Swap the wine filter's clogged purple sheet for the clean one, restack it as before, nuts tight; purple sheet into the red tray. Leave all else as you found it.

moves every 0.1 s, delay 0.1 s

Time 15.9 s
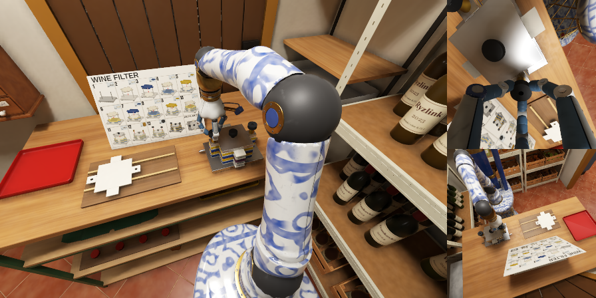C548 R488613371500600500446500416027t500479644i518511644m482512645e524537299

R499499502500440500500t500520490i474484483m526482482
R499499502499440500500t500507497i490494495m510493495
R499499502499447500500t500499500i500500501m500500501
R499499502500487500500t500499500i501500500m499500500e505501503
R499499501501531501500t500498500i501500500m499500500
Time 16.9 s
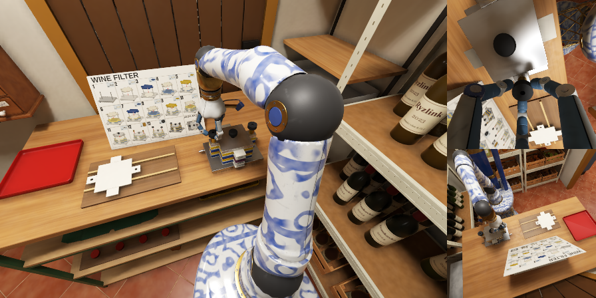C548 R488612371500600500430500429033t500476644i521513645m479514645e524537299

R500500500500560500500
R500500500500561499500
R500500500500561499500i495500499
R501500500500560500500i496499499
R500499499501560500500i496499499
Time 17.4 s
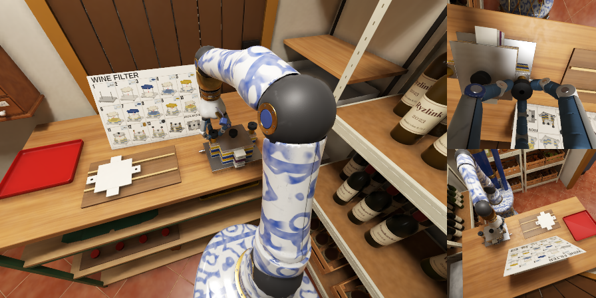C548 R488612371500600500404500529033t500476645i521513645m479513645e521537297

R499500500501560500500t500501499
R500500501500560500500
R501500501500560500500i496499499m500501500
R500499500500560499500t500502499
R500499500500560499500
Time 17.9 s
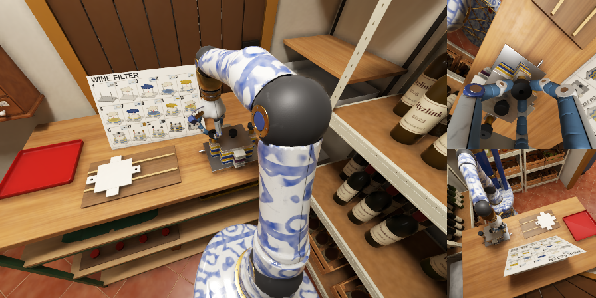C548 R488612371500600500470500595032t500476644i520513644m479513645e520537297

R500500500501560500500m501500500
R500500500501560500500
R500500500501561500500t500503499i497499499m501499500
R500500501500561500500
R500500500500560500500
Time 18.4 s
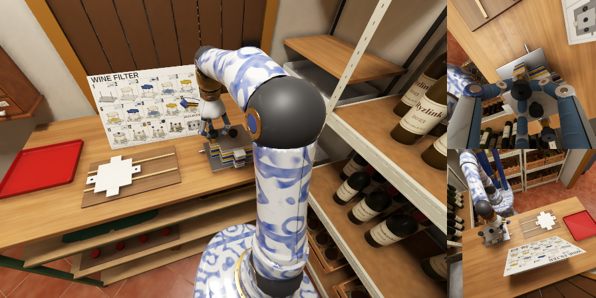C548 R488612371500600500577500564032t500476644i519513645m479514645e517537296

R500500501500560500500
R500499501501560499500t500501501i496496499m504496499
R500500501501560499500t500513496i482488491m520487490
R500500500501560500500t500524488i470481479m532480478
R500500500500560500500t500527484i466482474m535478472
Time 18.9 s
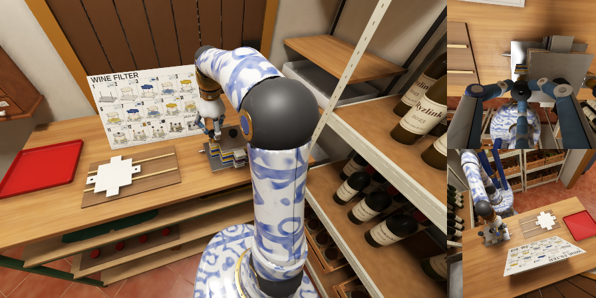C548 R488612371500600500593500463028t500478645i518509644m481513645e515537295

R499499500500557500500i466484475
R499499500500536500500m533477474
R499499500501514500500t500524486i465486475
Rm532476474
hold
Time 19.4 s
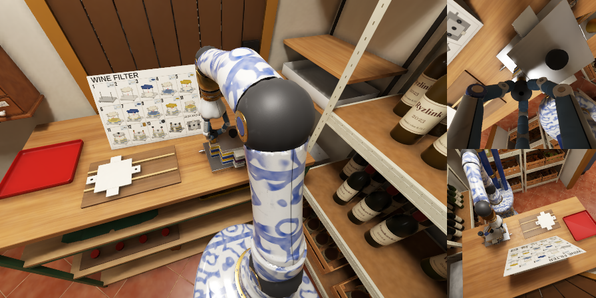C548 R488613371500600500560500420027t500479644i518508644m482514645e514537295

R499499500500496500500
R499499500500476500500i464487475m532475474
R499499500500453500500
R499499500500441501500
R499499499500439501500
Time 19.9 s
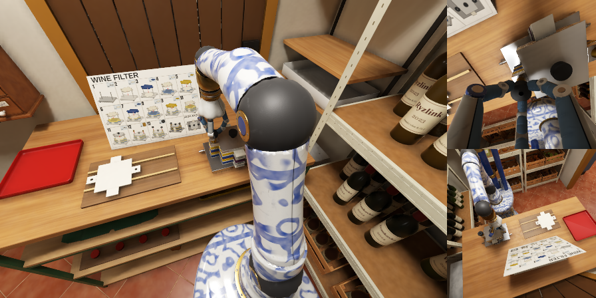C548 R488613371500600500592500462027t500479644i517510644m480513645e515537295

R499499499500439500500
R499499498500438500500
R500499498499439501500
R500499498499439501500
R501499499500439500500
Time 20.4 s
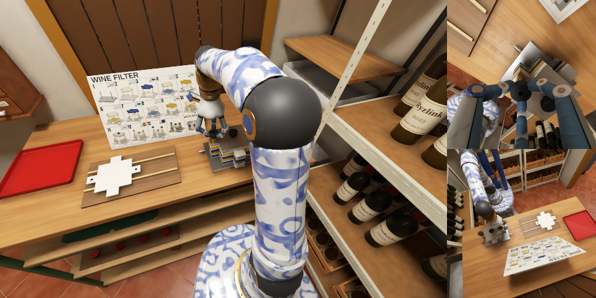C548 R488613371500600500578500563027t500479644i517510644m480512645e517537296

R501499499500438500500i466487475m534477472
R502499499499439500500e508500502
R502499499499439501500
R502499500499439501500
R502499500500439500500
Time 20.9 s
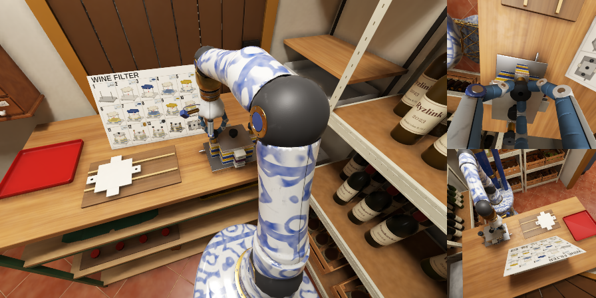C548 R488612371500600500480500598027t500479644i516510644m480512645e520537297

R503499501500439500500
R503499501499439500500
R503499502499439500500
R502499503500439500500
R502499503500439500500
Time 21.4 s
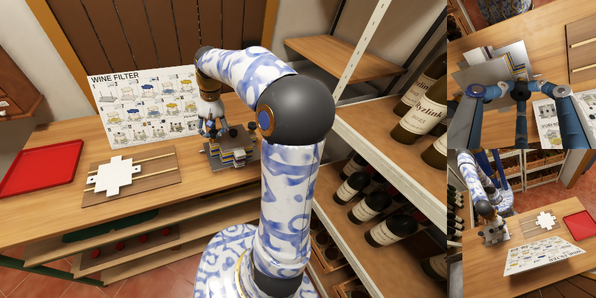C548 R488612370500600500404500529027t500478644i516510644m480512645e521537297

R501499503499439500500t500525485i466488476m535479472
R501499504499439500500
R500499504500438500500
R499499503500439500500
R499499503500439500500
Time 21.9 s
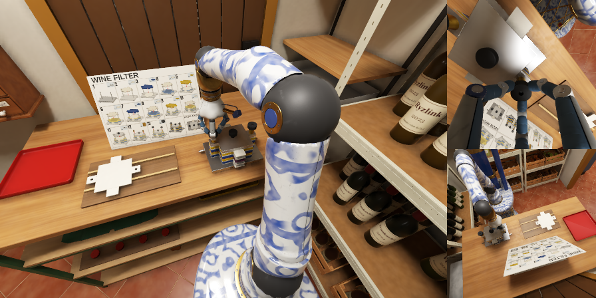C548 R488612370500600500429500430027t500479644i517510644m480513645e523537299

R498499503500439500500
R498499502500439500500t500519490i472490483m528482481
R498499502500439501500t500507497i490496495m511493495
R498499501500447501500t500499500i500500501m500500501
R498499501500486500500t500498500i501500500m499500500
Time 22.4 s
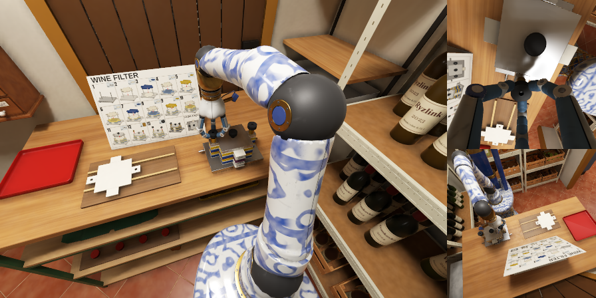C548 R488612371500600500525500403029t500478644i518511645m479514646e526538300

R498499500501530499500m499500500
R499500500501555500500i499500499
R499500500501560500500i497501499
R500500500500561500500t500501500i496502499
R499500500500561500500i495502499
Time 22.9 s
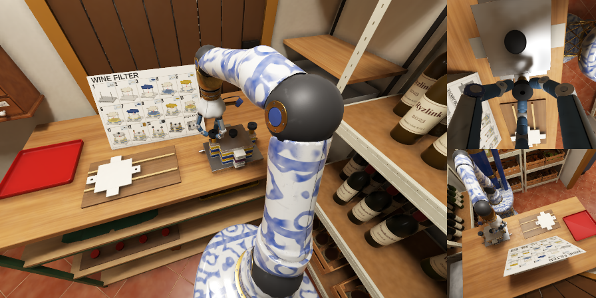C548 R488612371500600500447500415033t500477644i522510645m478514646e524537299

R499500499500561500500i494502498
R499500500500561500500i493502498
R499500500500561500500i493502498
R499500500500560499500i492502498
R499500500500561499500
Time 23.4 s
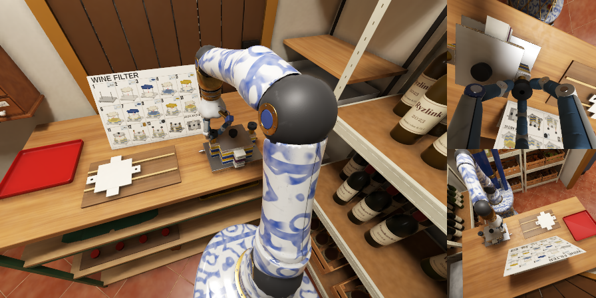C548 R488612371500600500400500507033t500477644i521512645m478514646e521537297

R500500501500561500500i492500498
R500500500501561500500t500502499
R500500500501560500500i495498498
R500500500500560500500t500503499i495497498
R500500501500561500500
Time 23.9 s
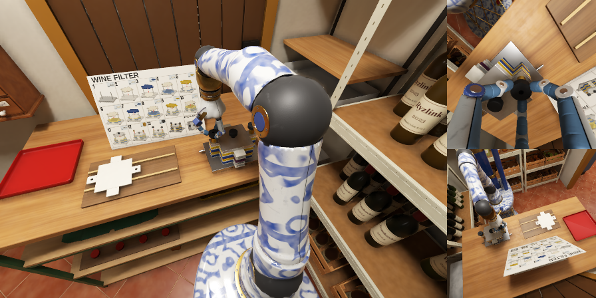C548 R488612371500600500459500591032t500476644i517514644m478514646e519537296

R500499501500560500500i496496498
R500499500500560500500t500504499
R500499500500560500500i497496498
R500500500500560499500t500504498i497495498
R500500500500561499500t500504498
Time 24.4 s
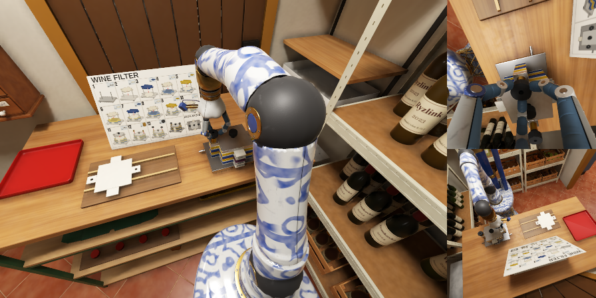C548 R488612371500600500561500579032t500477644i518513644m478514646e517537296

R500499500501560500500
R500499500501560500500t500505498i497495498m501499499
R500499500500560500500t500502500i496495498m505496498
R500500501500560499500t500513495i481488490m520487490e500501501
R500500501500560499500t500523488i469481478m532480478
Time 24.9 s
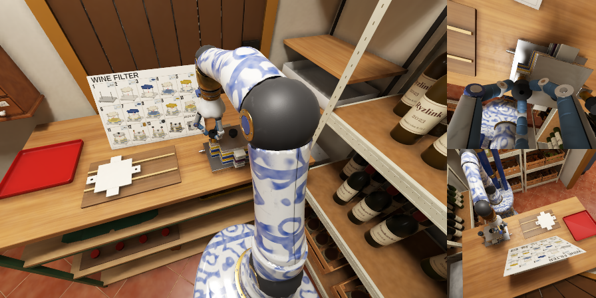C548 R488612371500600500599500483029t500478644i519510644m480513645e516537295

R500499500501560500500t500527485i464482473m534478474
R499499500501557500500t500526485
R500499500500537500500i464485474
R499499500500514500500
hold
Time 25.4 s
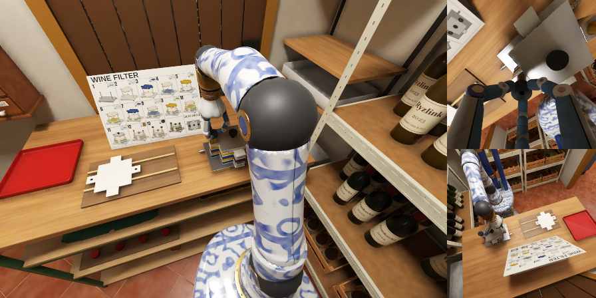C548 R488612371500600500560500420027t500480643i519509644m481514644e515537295

Rt500521488i466487477m529479478
R499499500500496500500t500524486i463485473m532477475
R499499500500476500500i463486473
R499499499500454500500
R499499499500442500500
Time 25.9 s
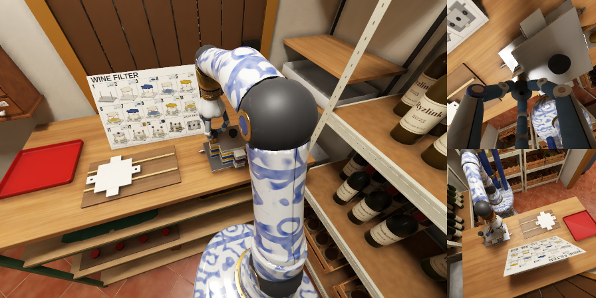C548 R488612371500600500582500443027t500480644i518510644m480513645e515537295

R499499499500438500500
R499499499500438500500
R500499498500439501500
R500499498499439501500
R501499499499439500500
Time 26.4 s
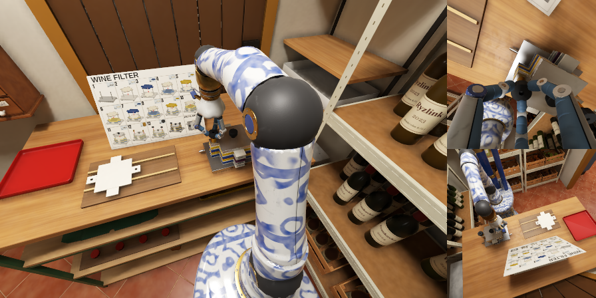C548 R488612371500600500589500546027t500479644i517510644m480512645e517537296

R501499499500439500500
R501499499500439501500i464486473m535479474
R502499499500440501500
R502499500500440500500
R502499500500440500500
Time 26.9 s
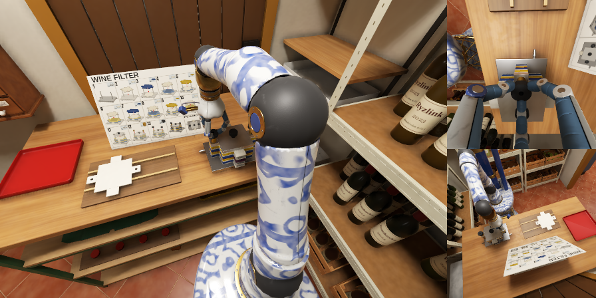C548 R488612370500600500501500600027t500479644i517510644m479512645e519537296

R502499501499440500500
R502499502499440500500
R502499502499440501500
R502499502500440501500
R501499503500440500500
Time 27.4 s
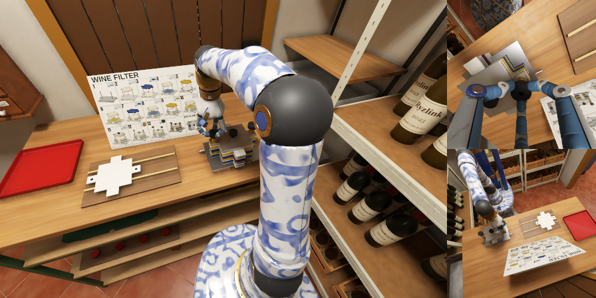C548 R488612370500600500413500549027t500479644i517510644m480512645e521537297

R501499503500440500500
R500499503499440500500
R500499503499439500500
R499499503500439500500
R499499503500439501500
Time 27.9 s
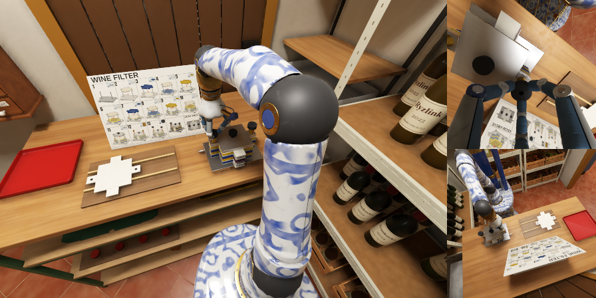C548 R488612370500600500416500446027t500479644i517510644m480512645e523537298

R498499503500439501500e508502506
R498499502500440500500
R498499502500440500500t500519490i472487481m528483482
R497499501500440500500t500507497i489496495m511494496
R497499501500447500500t500499500i500500501m500500501
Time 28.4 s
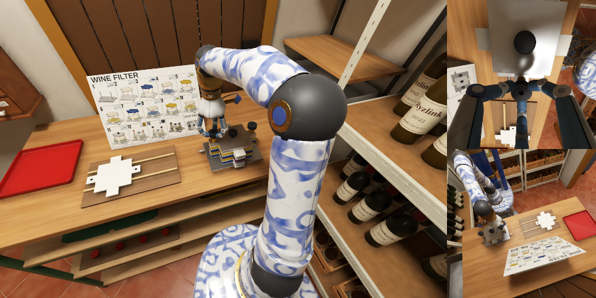C548 R488612371500600500508500400028t500479644i518510644m480513645e526538300

R498499500500487500500t500499500i500501500m499500500
R499500500500532500500t500499500i500501500m498500500
R499500500500556500500i499501499
R499500500500561500500t500499500
R499500500500562500500
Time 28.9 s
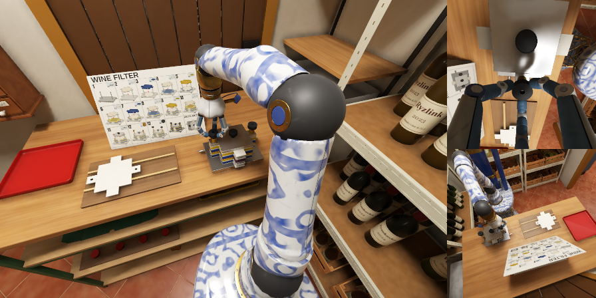C548 R488612371500600500466500406033t500477644i523511646m478514646e525538299

R499500499501562499500t500501499i495501498
R500500500500562499500t500501500i495500498
R500500500500561500500i495499498
R500500500500561500500t500502499i495499498
R499499500501561500500t500502499i494499498
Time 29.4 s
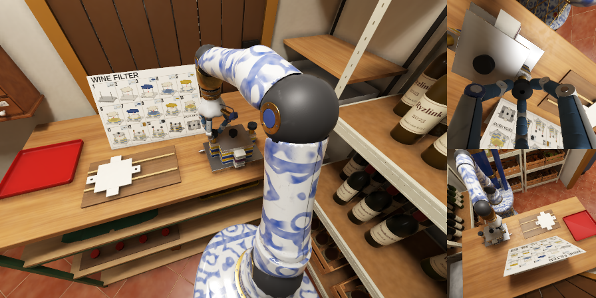C548 R488612371500600500401500488033t500477644i521511645m478514646e522537298

R499500500500560499500
R500500500500561500500i493500498
R500500501500561500500t500503499
R500499501501561500500
R500499501501561499500i493500498
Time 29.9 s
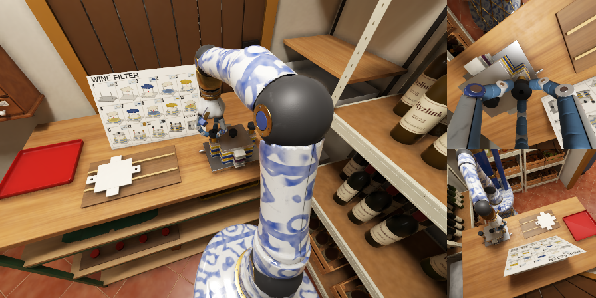C548 R488612370500600500443500582032t500477644i520511644m478514646e520537297

R500499501500561500500t500495502i501503501m500499501
R500500501500561500500t500494503i503502502m502498501
R501500501500562500500i504502502
R500500500501561499500t500503500i496496499m506496498
R500499500501557500500t500518493i479487489m521488488
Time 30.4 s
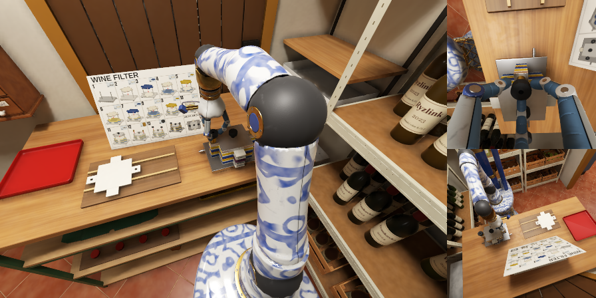C548 R488612371500600500547500588036t500472647i522513646m479512647e518537296

R500499500500537500500t500530484i465480475m534480475
R500499499500515500500t500529483i464480472m536478471
Rt500525487i468483477m532480476
Rt500518491i474488484m526483483
R500498499500495500500t500520490i471487482m527482481
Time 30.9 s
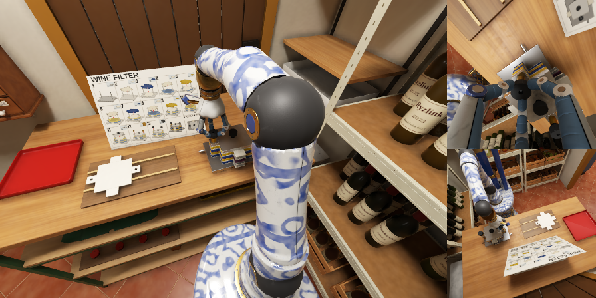C548 R488612371500600500573500568027t500478644i519509645m482512645e517537295

R500498499500475500500t500522488i469486479m530480478
R500498499500454500500t500524487i468484477m532480476
R500497499499442501500i468484478
R501497499499439501500
R501497499500439500500
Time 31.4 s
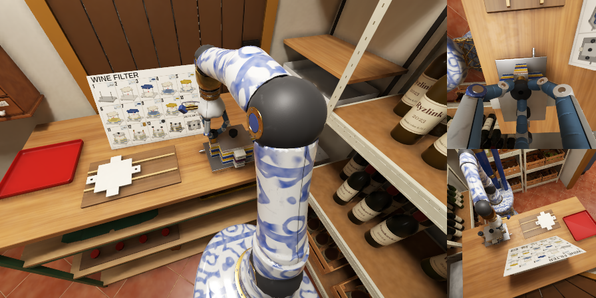C548 R488612370500600500505500600027t500478645i518510645m481512645e518537296

R501496500500439500500
R501496500499438500500t500523488i468485478m531480477
R501497500499439501500e508500503
R502497500500440501500t500523488i469486479m531481477
R502497501500439500500
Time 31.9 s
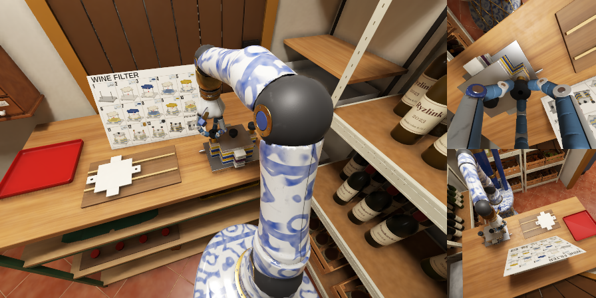C548 R488612370500600500414500551027t500478645i518510645m481511645e521537297

R501497501500439500500t500522488m531482478
R501497502500439500500
R501497502500439500500t500522489i470487480m530482479
R500497502500439500500
R500497502500440500500
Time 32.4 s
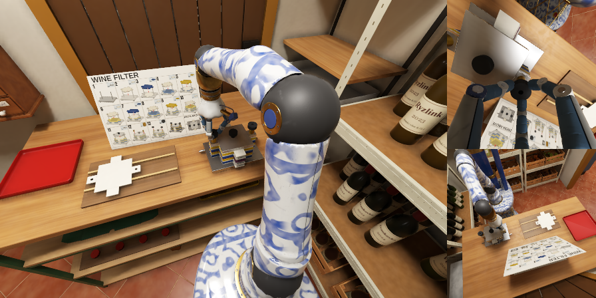C548 R488612370500600500415500447027t500478645i519510645m481512645e523537298

R500497502500439501500
R499497502500439501500
R499497502500439500500t500520490i470487481m528482481
R498497502500439500500
R498497502500443500500t500519490i471487481m528483481
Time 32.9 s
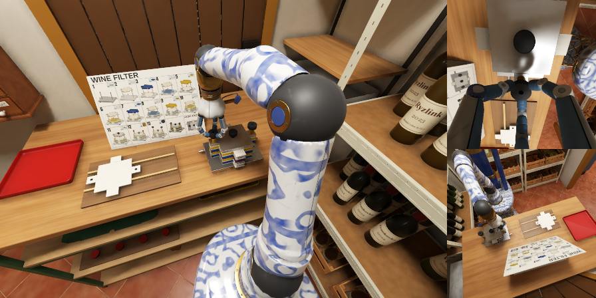C548 R488612371500600500497500400028t500479645i518511645m481512646e525537299

R498497501500463501500
Rt500518491i472487482e505501503
R498497501500498500500
hold
R498497500501500500500m528484482
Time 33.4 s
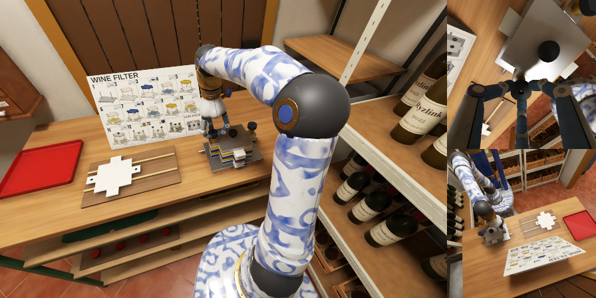C548 R488612371500600499540499408028t500479645i518511645m481512646e528538301

R498497500
hold
R500500500500500500500m528483481
hold
Rt500517492m528484482
hold
Rt500515493i476489486m525487485
R499498500500502500500t500507497i489495495m511494495
R498497501500505500500t500499500i500500501m500500501
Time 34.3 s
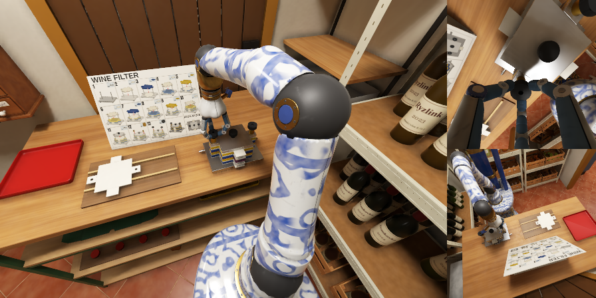C548 R489612371500600500540500408028t500478645i518511645m480512646e528538300

R498497501500523500500i501500500m499500500
R498498500501544500500t500498500i501500500m498500500
R499500500501557500500t500497500i500501499
R500500500500559500500i499501499m499499499
R501500500500560500500i499501499
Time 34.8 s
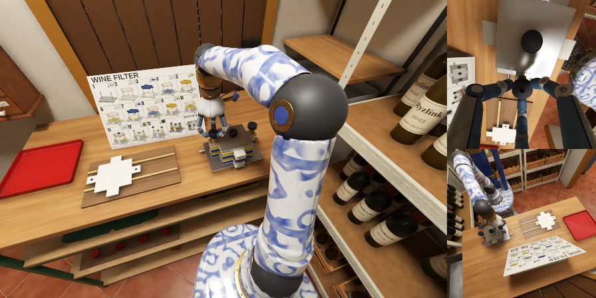C548 R488611371500600500477500403034t500475645i522512646m478513646e525538299

R501500500500560499500t500501500
R500500499500560499500t500501500i497500498
R500500500500560500500t500498502i500500501m500500501
R500500500500560500500t500499502i502501501m502498501
R500500500500560500500t500497501i502501501
